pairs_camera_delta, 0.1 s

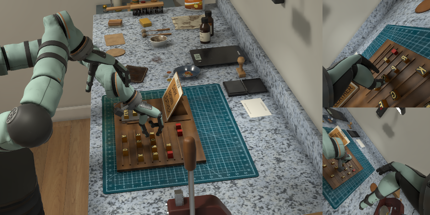R -141 -58 1399, 6 87 49, 96 -19 20, 81, tips 13 -10 103, 18 89 104, 3 90 105. L -27 81 1684, 6 87 49, -99 10 -6, 11, tips 13 -23 104, 13 -56 105, 6 -37 62. Base. Camera 952, -6 -87 -49

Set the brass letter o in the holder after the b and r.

R: position x=+0 y=+0 z=+0 | L: position x=+1 y=+10 z=+5 rotation rx=+0.0 ry=-0.7 rz=-0.3 grip=+3 thumb thumb_x=+0 thumb_y=+2 thumb_z=+0 index index_x=+0 index_y=-2 index_z=+0 middle middle_x=+0 middle_y=+0 middle_z=+0 | base forward=+0 left=+0 turn_left=+0.0
